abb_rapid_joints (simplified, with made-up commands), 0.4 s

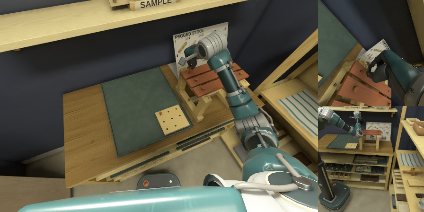R joints 38 33 -24 103 29 -85 2, 616 -205 1134, 12 -23 -97, 94 34 4, 1, tips 15 35 124, 16 57 125, 6 45 63, -10 42 56, -22 42 51. Torso joints 879. Base. Head -4 59. Camera 122 -9 1585, 51 -3 -86, -7 -100 0
MoveAbsJ [38.1,32.7,-23.5,103.2,29.3,-85.2,2.4], v10, fine, tool0;
g_MoveTo 0.8;
Set_thumb [15.1,34.8,123.8];
Set_index [15.9,56.7,125.4];
Set_middle [6.4,44.5,63.0];
Set_ring [-10.0,42.4,56.1];
Set_little [-21.9,41.8,50.7];
Set_torso [879.3];
Set_base [0.0,0.0,0.0];
Set_head [-4.1,59.0];

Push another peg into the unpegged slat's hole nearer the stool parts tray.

MoveAbsJ [37.3,32.6,-23.7,102.8,29.0,-84.3,2.4], v30, fine, tool0;
g_MoveTo 0.0;
Set_thumb [19.2,65.9,109.1];
Set_index [22.5,25.6,108.8];
Set_middle [6.3,44.5,62.8];
Set_ring [-10.5,41.9,56.7];
Set_little [-21.4,41.4,51.0];
